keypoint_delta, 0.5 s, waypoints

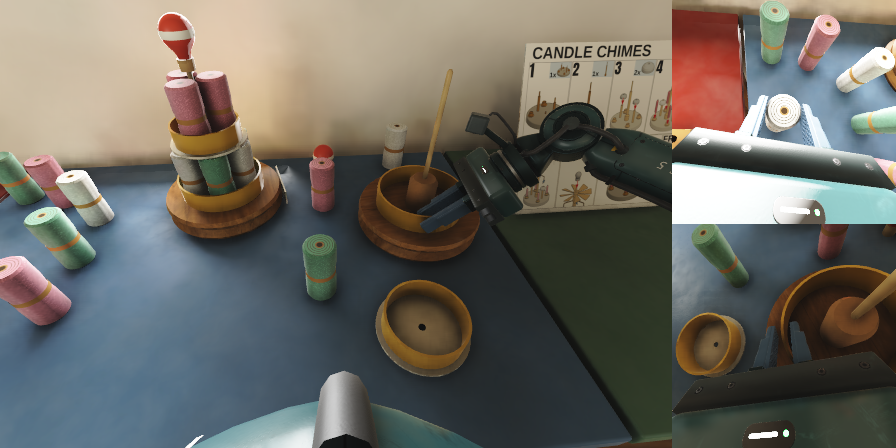R 148 323 358, -71 70 1, 2 1 100, 18. L -627 296 343, 14 71 69, 98 0 -20, 44. Base. Head 1 43. Camera 393, 0 68 73, 100 0 0

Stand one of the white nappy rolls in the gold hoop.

R502456491500502503500501503 L520447497494501500503500499 B500500500
